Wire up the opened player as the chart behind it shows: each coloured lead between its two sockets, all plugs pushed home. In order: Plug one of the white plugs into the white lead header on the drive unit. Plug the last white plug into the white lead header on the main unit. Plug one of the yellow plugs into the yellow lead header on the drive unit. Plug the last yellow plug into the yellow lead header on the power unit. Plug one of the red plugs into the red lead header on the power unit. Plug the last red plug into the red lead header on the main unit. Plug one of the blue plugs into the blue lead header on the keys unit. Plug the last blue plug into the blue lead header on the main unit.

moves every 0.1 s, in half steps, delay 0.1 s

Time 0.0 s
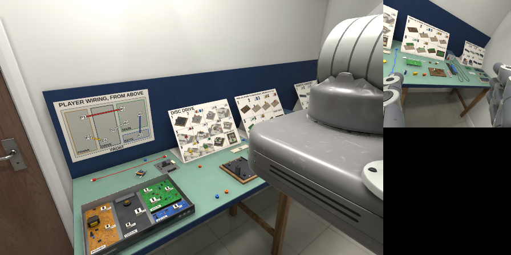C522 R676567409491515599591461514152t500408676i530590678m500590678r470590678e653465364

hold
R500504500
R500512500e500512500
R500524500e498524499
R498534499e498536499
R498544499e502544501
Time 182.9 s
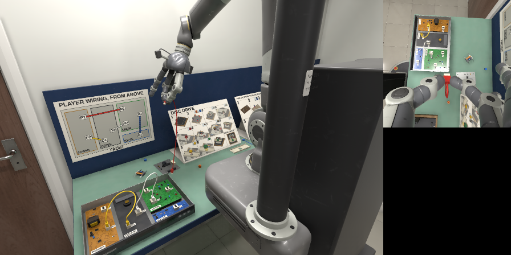C522 R473541431463590476446500584007t500484675i530594676m500515677r470596676e549452367

hold
hold
hold
hold
hold
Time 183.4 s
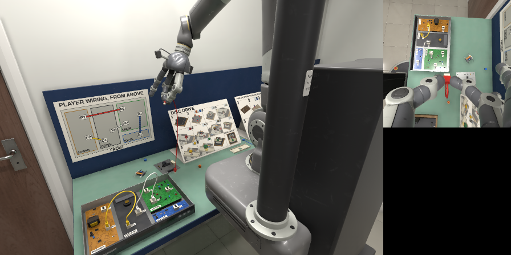C522 R473541431463590476446500584007t500484675i530594676m500515677r470596676e549452367

hold
hold
hold
hold
hold
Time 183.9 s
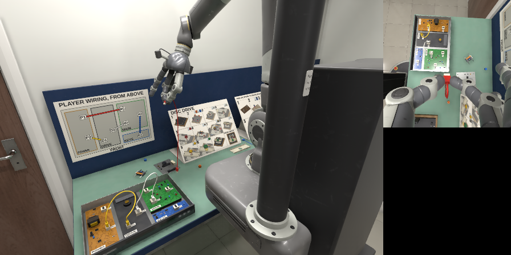C522 R473541431463590476446500584007t500484675i530594676m500515677r470596676e549452367

hold
hold
hold
hold
hold
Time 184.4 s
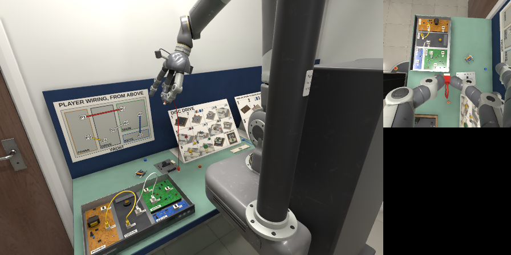C522 R473541431463590476446500584007t500484675i530594676m500515677r470596676e549452367

hold
hold
hold
Rt500518492m500469484r500499500
hold
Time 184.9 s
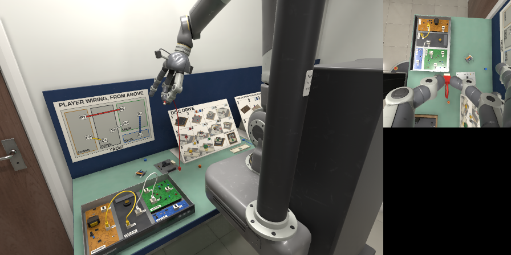C522 R473541431463590476446500584007t500484675i530594676m500515677r470596676e549452367

hold
hold
hold
hold
hold
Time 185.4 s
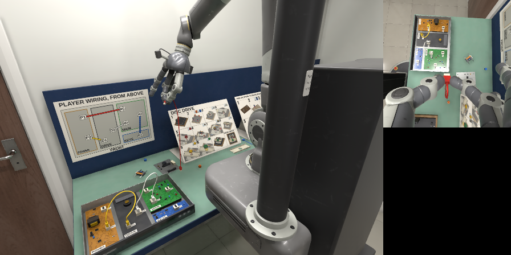C522 R473541431463590476446500584007t500484675i530594676m500515677r470595676e549452367

hold
hold
hold
hold
hold
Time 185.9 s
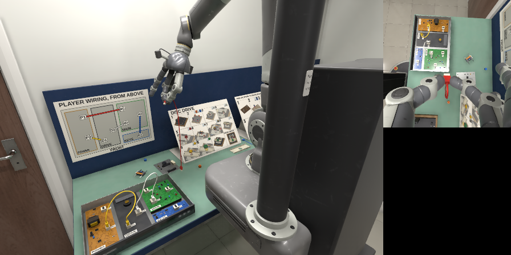C522 R473541431463590476446500584007t500484675i530594676m500515677r470595676e549452367

hold
hold
hold
hold
hold
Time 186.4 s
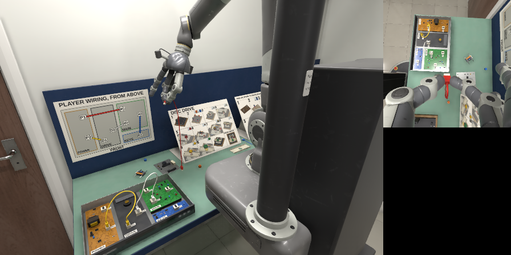C522 R473541431463590476446500584007t500484675i530594676m500515677r470595676e549452367

hold
R504524502
R504548504
R504560504
R499560502503500499500
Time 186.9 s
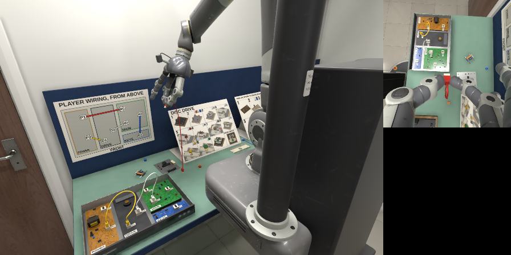C522 R474546431463590476446500584007t500484675i530594676m500515677r470595676e548452368

R480558486504500496500
R460556469506500492500
R446556460508500488500
R443554458509502487500
R441552457510502489500
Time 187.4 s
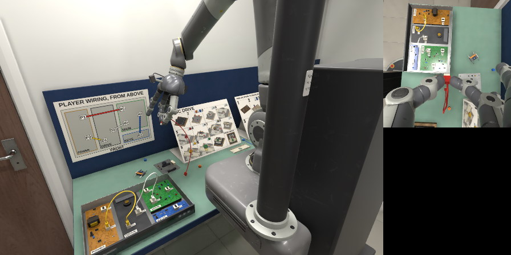C522 R467563426469593479446501584007t500484675i530594676m500515677r470595676e544453373

R440552454510500489500
R440552454508500488500
R439552456508500488500
R439552456510500489500
R440552454511500487500
